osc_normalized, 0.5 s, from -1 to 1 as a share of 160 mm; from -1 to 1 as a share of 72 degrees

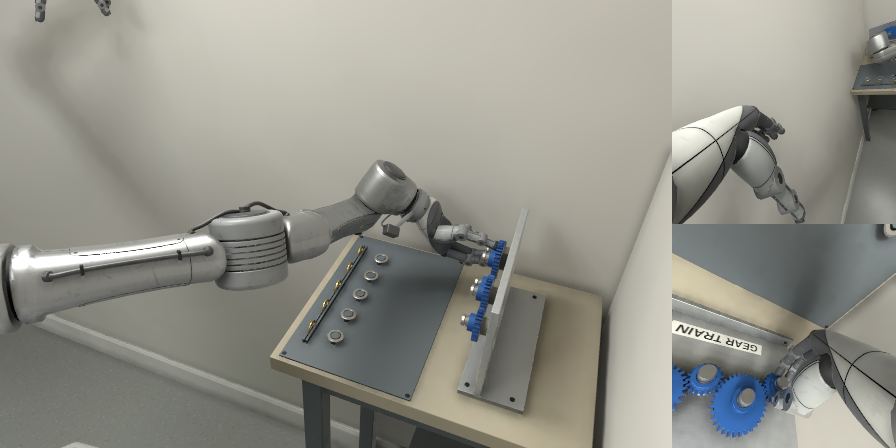R 930 -293 115, 60 -80 0, 32 24 -91, 22, tips 15 31 134, 26 69 135, 7 69 135, -11 47 60. L 396 405 451, 0 0 -100, -100 0 0, 104, tips 9 10 133, 25 -112 135, 6 -113 135, -11 -113 131. Base. Camera 280 -862 758, 40 71 -58, 87 -49 0

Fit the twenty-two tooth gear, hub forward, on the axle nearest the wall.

[-0.035, 0.036, -0.001, 0.000, 0.000, 0.000, 0.27, -0.009, -0.090, 0.008, 0.006, 0.081, 0.007, 0.001, 0.081, 0.008, 0.000, -0.007, 0.019, -0.002, 0.001, 0.001, 0.000, 0.000, 0.000, -1.00, 0.000, 0.000, 0.000, 0.000, 0.000, 0.000, 0.000, 0.000, 0.000, 0.000, 0.000, 0.000, 0.000, 0.000, 0.000]
